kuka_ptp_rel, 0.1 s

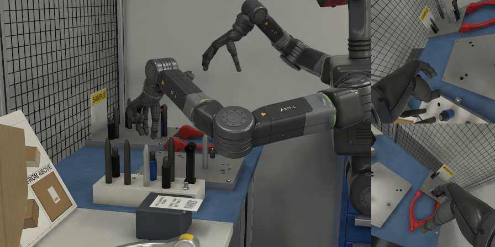R joints 102 61 -60 114 -101 100 -131, 453 -275 315, 0 0 -100, 100 -1 0, 96, tips 15 -12 123, 21 106 124, 4 106 125, -13 107 122, -28 104 102. L joints 80 29 -56 79 73 -76 -1, 606 111 169, 0 -1 -100, -72 69 0, 38, tips 15 -20 124, 24 -73 126, 6 -74 125, -10 -40 66, -22 -39 60. Torso joints 254. Base. Camera 157 1599 562, 21 -95 -23, -98 -22 0

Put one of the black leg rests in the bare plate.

L: PTP_REL {A1 1.26, A2 -1.51, A3 0.73, A4 -8.24, A5 1.57, A6 0.15, A7 -7.38}
